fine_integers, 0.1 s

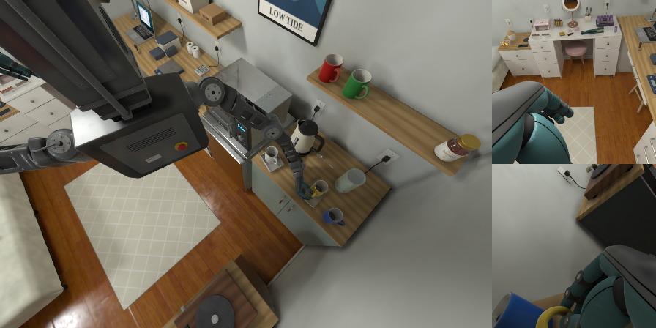R -441 -569 934, -89 -40 -22, -36 91 -19, 2, tips 17 36 123, 24 54 125, 6 53 124, -10 43 56. L 364 297 1565, 5 -44 -90, -81 -54 22, 96, tips 15 12 123, 21 -106 124, 4 -106 125, -13 -107 122. Base. Camera -496 -136 2000, 37 -16 -92, -47 -88 -3
-44087,-56875,93442,2014,-17990,4469,206,1701,3603,12340,2449,5365,12504,636,5251,12414,-1036,4293,5557,36357,29697,156529,24409,-12311,3514,9600,1505,1197,12309,2111,-10566,12424,399,-10620,12530,-1255,-10691,12154,0,0,0

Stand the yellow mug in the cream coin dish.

-44113,-56900,93439,2001,-17998,4481,357,1699,3399,12340,2437,5576,12506,618,5460,12416,-1035,4297,5549,36361,29709,156551,24407,-12310,3513,9600,1502,1195,12310,2112,-10562,12425,399,-10616,12531,-1257,-10691,12154,-21,-8,-2
